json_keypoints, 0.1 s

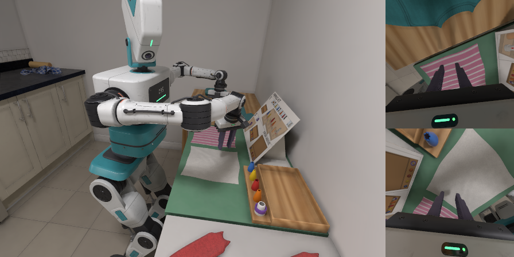R 432 94 78, -9 21 -97, -82 -56 -5, 36. L 334 438 79, 0 -15 -99, 99 -11 2, 36. Base. Camera 475 -746 577, -21 87 -45, 96 26 5
{"right": {"points": [442.7, 68.8, 195.2, 455.4, 109.8, 79.6, 408.8, 78.0, 77.0]}, "left": {"points": [334.4, 455.2, 197.5, 362.0, 434.3, 79.3, 306.4, 440.8, 78.4]}, "base": [0.0, 0.0, 0.000]}

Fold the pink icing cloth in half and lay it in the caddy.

{"right": {"points": [419.4, 104.6, 191.0, 435.2, 146.4, 76.1, 384.3, 121.9, 74.1]}, "left": {"points": [332.8, 457.4, 192.9, 362.3, 436.9, 75.1, 306.4, 438.5, 74.1]}, "base": [-0.1, 0.0, 0.000]}
